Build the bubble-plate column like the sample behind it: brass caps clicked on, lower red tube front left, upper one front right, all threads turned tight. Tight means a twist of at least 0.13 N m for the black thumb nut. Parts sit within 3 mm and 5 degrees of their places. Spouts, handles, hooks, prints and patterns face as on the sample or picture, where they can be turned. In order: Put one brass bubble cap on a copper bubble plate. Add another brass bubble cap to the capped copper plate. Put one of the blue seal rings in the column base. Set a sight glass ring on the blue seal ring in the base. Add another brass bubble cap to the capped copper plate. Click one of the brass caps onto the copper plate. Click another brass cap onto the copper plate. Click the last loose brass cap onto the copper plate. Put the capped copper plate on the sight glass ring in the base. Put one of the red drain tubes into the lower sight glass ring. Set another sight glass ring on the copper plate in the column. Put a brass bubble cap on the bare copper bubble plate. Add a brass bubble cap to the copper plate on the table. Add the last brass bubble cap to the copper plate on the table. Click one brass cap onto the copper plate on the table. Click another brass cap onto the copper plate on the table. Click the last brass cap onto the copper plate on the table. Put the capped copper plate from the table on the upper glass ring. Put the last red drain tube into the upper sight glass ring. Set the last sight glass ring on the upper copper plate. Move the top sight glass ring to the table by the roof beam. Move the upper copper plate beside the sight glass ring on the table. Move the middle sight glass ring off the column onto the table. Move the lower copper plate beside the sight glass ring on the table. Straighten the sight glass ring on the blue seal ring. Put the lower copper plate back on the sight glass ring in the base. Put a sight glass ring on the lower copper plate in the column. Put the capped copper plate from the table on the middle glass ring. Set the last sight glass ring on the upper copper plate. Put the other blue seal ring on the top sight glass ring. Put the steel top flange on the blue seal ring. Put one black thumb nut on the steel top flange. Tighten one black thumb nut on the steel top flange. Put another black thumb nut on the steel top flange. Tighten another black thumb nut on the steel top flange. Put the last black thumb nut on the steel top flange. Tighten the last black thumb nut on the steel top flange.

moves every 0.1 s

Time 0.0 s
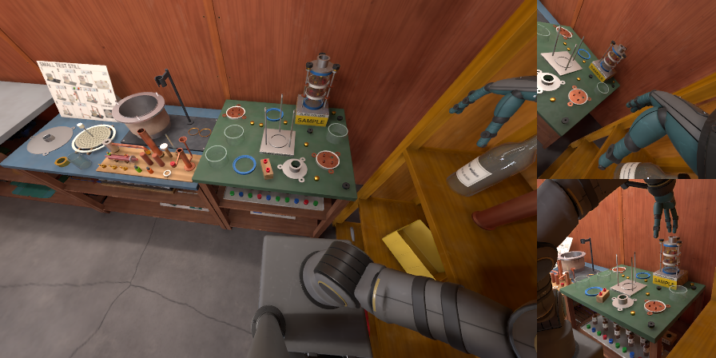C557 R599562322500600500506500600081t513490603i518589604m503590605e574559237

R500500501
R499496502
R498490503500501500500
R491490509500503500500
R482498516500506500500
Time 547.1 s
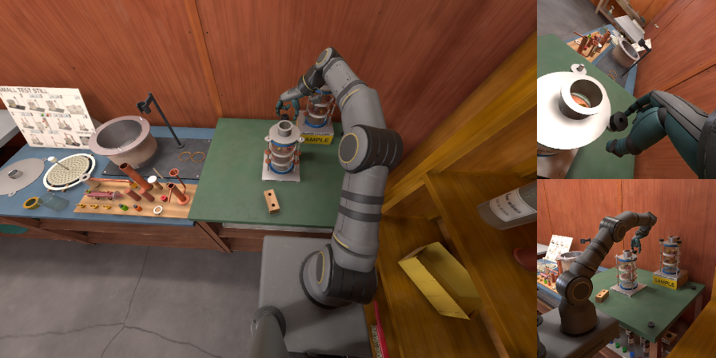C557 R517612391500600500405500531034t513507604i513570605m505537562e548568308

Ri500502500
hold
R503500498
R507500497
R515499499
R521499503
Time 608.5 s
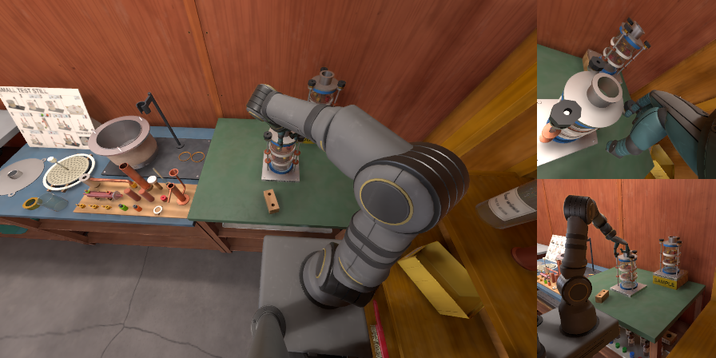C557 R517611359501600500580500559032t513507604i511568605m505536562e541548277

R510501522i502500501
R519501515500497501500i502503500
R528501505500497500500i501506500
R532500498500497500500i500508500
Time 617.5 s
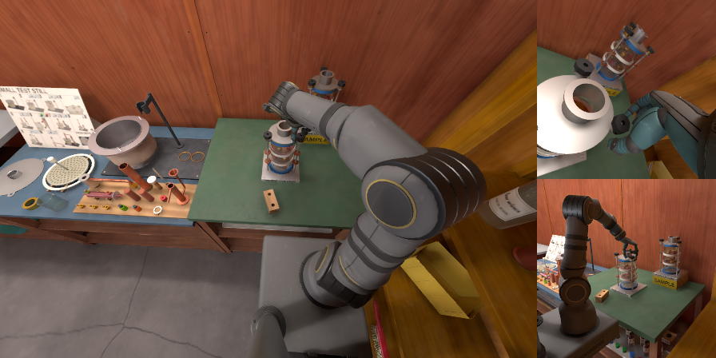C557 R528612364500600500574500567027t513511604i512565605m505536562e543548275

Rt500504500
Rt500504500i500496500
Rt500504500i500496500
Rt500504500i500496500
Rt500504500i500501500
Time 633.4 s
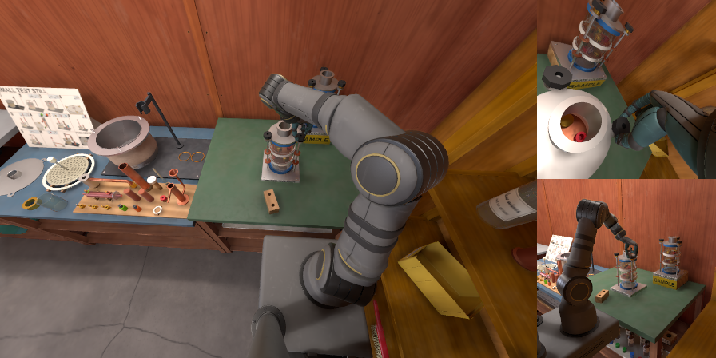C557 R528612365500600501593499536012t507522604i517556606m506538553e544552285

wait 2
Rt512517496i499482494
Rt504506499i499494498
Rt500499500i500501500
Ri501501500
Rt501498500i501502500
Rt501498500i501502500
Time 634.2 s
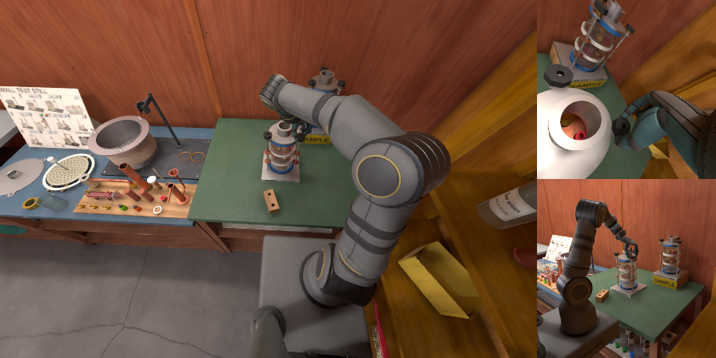C557 R528612365500600500593500537016t506520604i517558606m506538553e544552285

Rt502494500i500505500m500500501
Rt504494500i498507500m500499504
Rt504496500i496504499m500498506
Rt504499500m500499506
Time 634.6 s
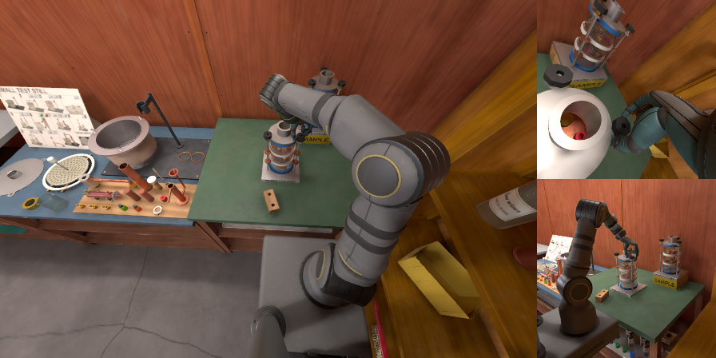C557 R528612365500600500593500537024t510514604i515564606m506537557e544552286

R500498500m500500505
R500492500i499500500
R500486499m500500502
R500484499
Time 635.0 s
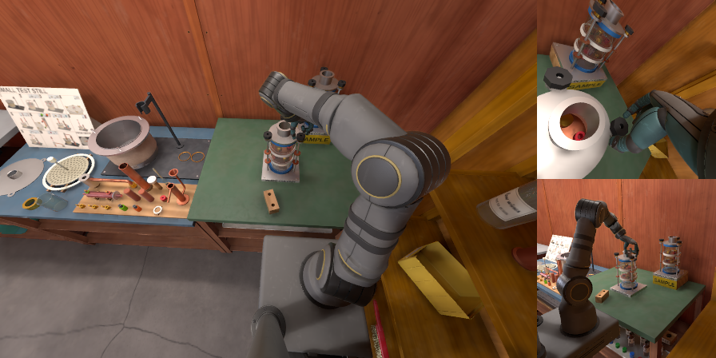C557 R528610364500600500593500537024t512514604i513564605m506537561e543551285

R500486499
hold
hold
hold
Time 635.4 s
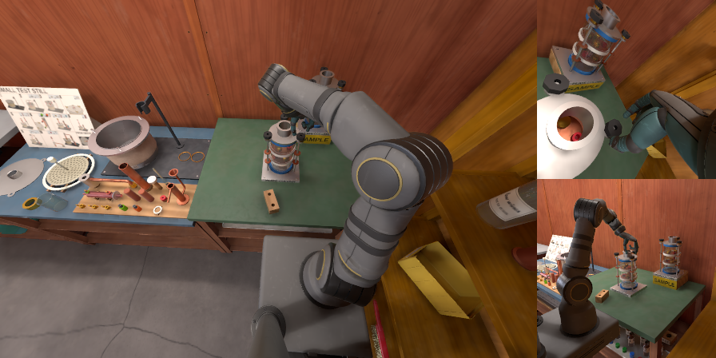C557 R528607364500600500593500537024t512514604i513564605m506536562e543551284

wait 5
Re493499497
Re488498494
Re486497493
Re488498494
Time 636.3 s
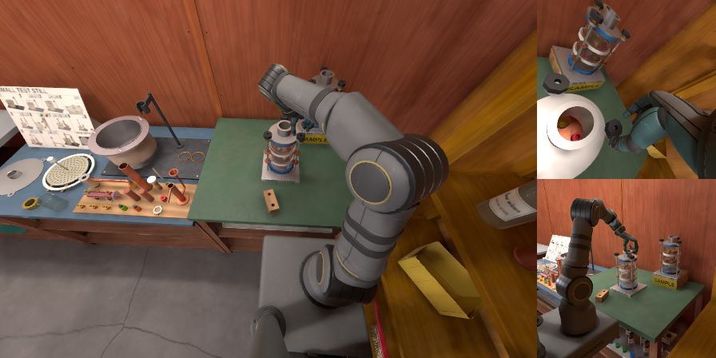C557 R528607364500600500593500537024t512514604i513564605m506536562e540550283

Re489499495
Re489499495
Re489499495
R501499501t501499500i500501500
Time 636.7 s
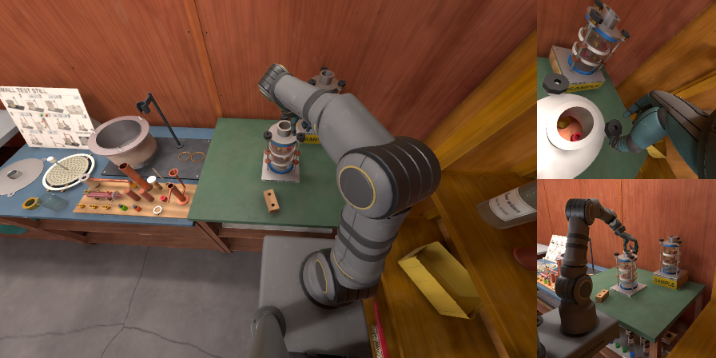C557 R528607364500600500593500536024t512514604i513564605m506536562e536550281

R501495500500499500500t501494500i500507500e493499495
R502488499500497500500t500488500i499512500
R502484494500492500500t500487500i500513500
R504485487500486500500
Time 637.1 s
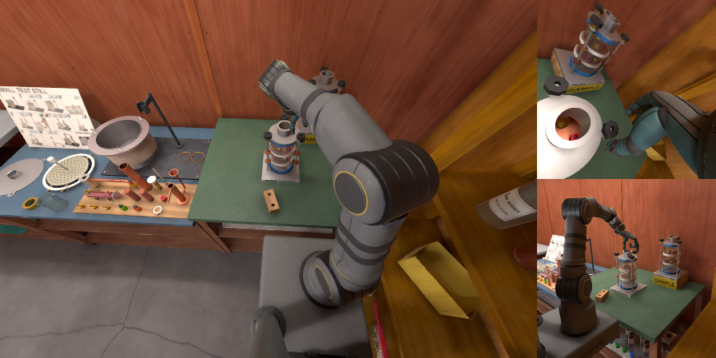C557 R528604364500600500592500540038t513505604i512575605m506536562e535549278

R505488480500481500500
R506490475500479500500i500501500
R507491473500478500500
R507492472500478500500
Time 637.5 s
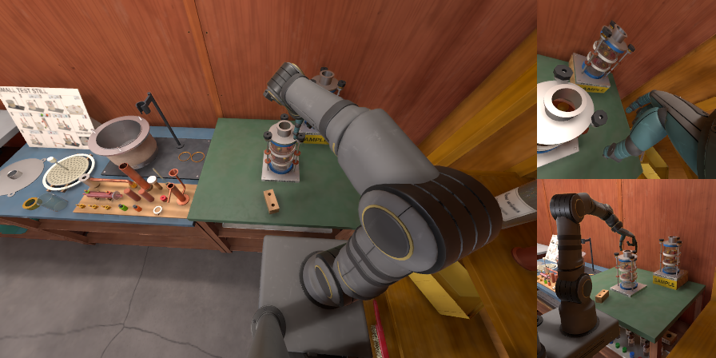C557 R529600356500600501579499561045t513500604i513579605m506536562e540546265

R507493472499479500500
R507493471499479500500
R507494472499479500500
R507493471500478500500
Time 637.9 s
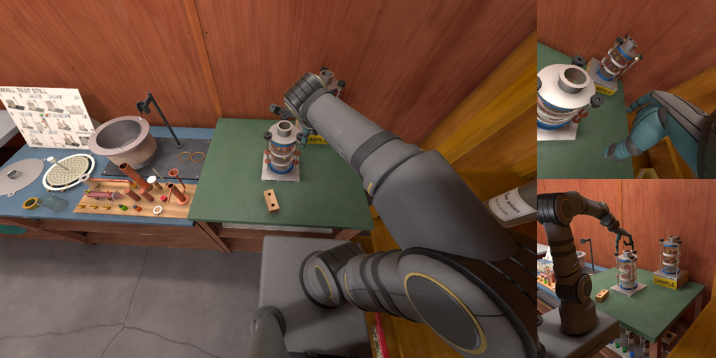C557 R531598347500600500563500578045t513500604i513579605m506536562e546547249

R507494472499478500500
R507494472499479500500
R506496473499479500500
R506497475500479501500
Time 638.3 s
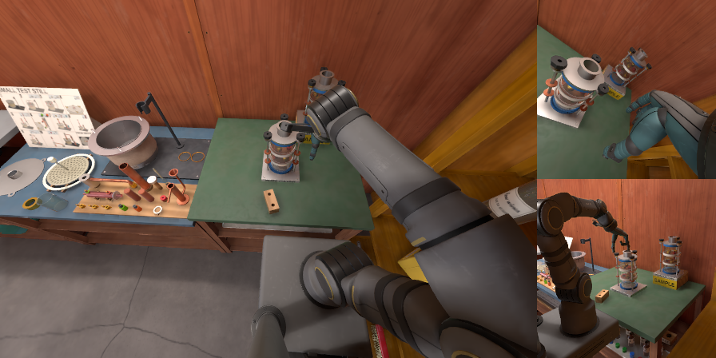C557 R534596337500600500540500591045t513500604i513579605m506536562e553552236

R505499479499480500500
R504502485499483500500e525514487
R502504492499488500500e521510495
R501503497
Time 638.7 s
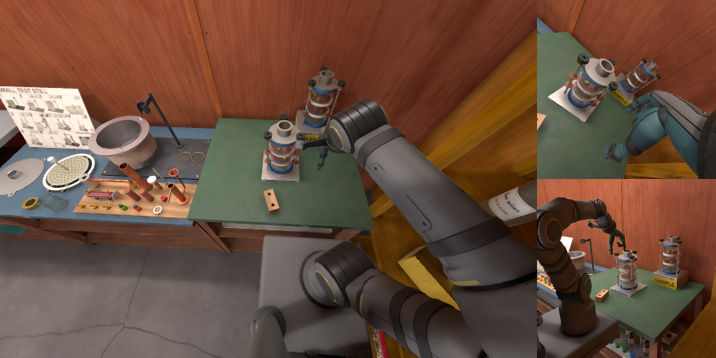C557 R535596329500600500518500598045t513500604i513579605m506536562e562557230

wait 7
R501500501
hold
hold
R501500502
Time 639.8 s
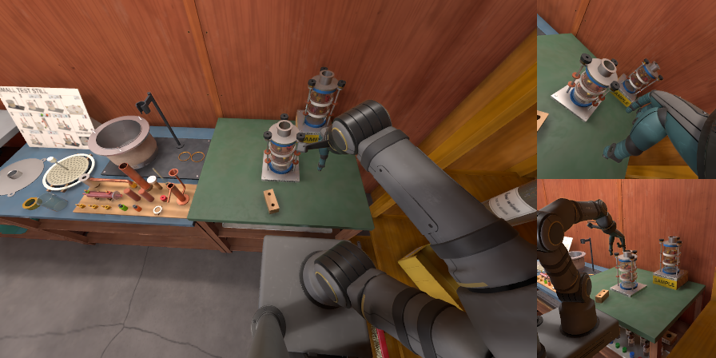C557 R535596329500600500515500599045t513500604i513579605m506536562e562557230

hold
hold
hold
hold
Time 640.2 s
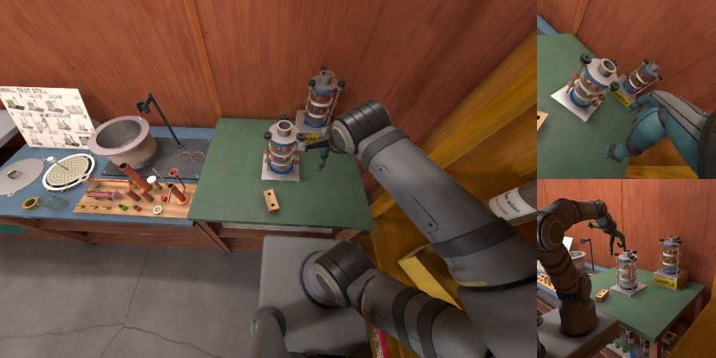C557 R535596329500600500515500599045t513500604i513579605m506536562e562557230

hold
hold
hold
hold
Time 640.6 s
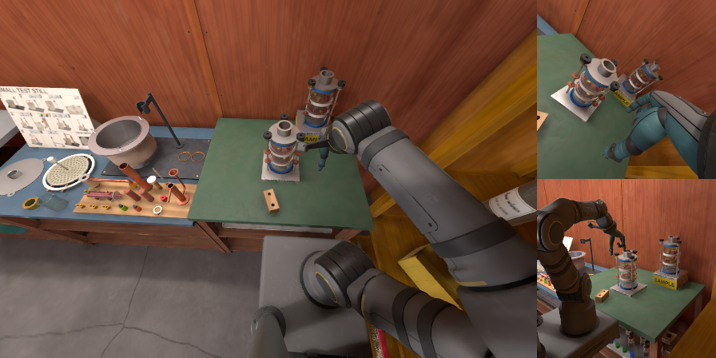C557 R535596329500600500515500599045t513500604i513579605m506536562e562557230

done
